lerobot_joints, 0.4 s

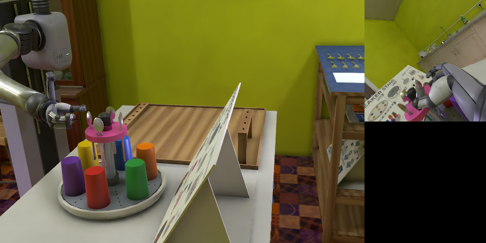R joints 70 68 97 65 -43 25 44, 668 -508 1011, 97 26 5, 25 -97 2, 23, tips 13 14 91, 14 64 91, 5 36 62, -8 34 55. Torso joints 727. Base. Camera 1329 -1185 1336, -46 81 -37, 88 48 -4
{"j1.pos": 70.2, "j2.pos": 68.4, "j3.pos": 96.6, "j4.pos": 64.6, "j5.pos": -43.4, "j6.pos": 24.8, "j7.pos": 44.4, "grip.pos": 29, "thumb_x.pos": 13.5, "thumb_y.pos": 14.3, "thumb_z.pos": 90.8, "index_x.pos": 13.7, "index_y.pos": 64.3, "index_z.pos": 91.4, "middle_x.pos": 5.2, "middle_y.pos": 36.3, "middle_z.pos": 61.9, "ring_x.pos": -8.3, "ring_y.pos": 33.8, "ring_z.pos": 55.0, "t1.pos": 727.4, "forward.pos": 0.0, "left.pos": 0.0, "turn_left.pos": 0.0}

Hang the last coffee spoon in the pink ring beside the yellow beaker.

{"j1.pos": 75.3, "j2.pos": 80.5, "j3.pos": 95.1, "j4.pos": 78.1, "j5.pos": -33.7, "j6.pos": 23.3, "j7.pos": 34.8, "grip.pos": 29, "thumb_x.pos": 14.1, "thumb_y.pos": 13.4, "thumb_z.pos": 90.9, "index_x.pos": 13.9, "index_y.pos": 64.6, "index_z.pos": 91.3, "middle_x.pos": 5.2, "middle_y.pos": 36.4, "middle_z.pos": 61.7, "ring_x.pos": -8.3, "ring_y.pos": 33.6, "ring_z.pos": 54.8, "t1.pos": 727.4, "forward.pos": 0.1, "left.pos": -0.1, "turn_left.pos": 0.0}
